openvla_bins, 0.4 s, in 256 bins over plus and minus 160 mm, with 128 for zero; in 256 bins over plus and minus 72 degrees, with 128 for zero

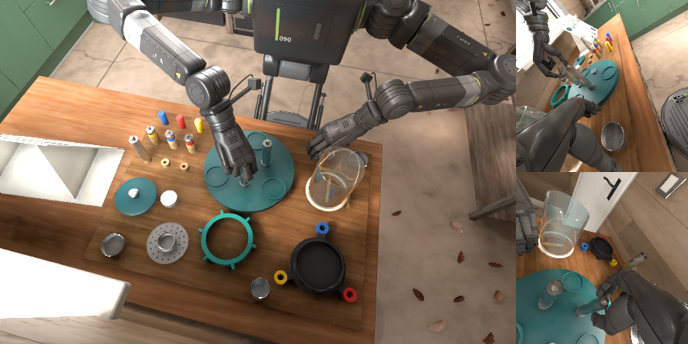R -39 -14 707, -2 44 90, 52 77 -37, 28, tips 15 25 125, 24 68 125, 6 68 125, -10 40 66, -21 40 59. L 209 -77 816, -1 45 89, 98 -17 10, 96, tips 15 12 123, 21 -106 124, 4 -106 125, -13 -107 122, -28 -104 102. Base. Camera 755, 1 -45 -89

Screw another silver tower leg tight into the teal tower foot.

127 129 128 130 102 76 75 128 128 128 128 128 128 128 128 128 128 128 128 128 127 128 128 128 128 128 128 128 255 128 128 128 128 128 128 128 128 128 128 128 128 128 128 128 128 128 128
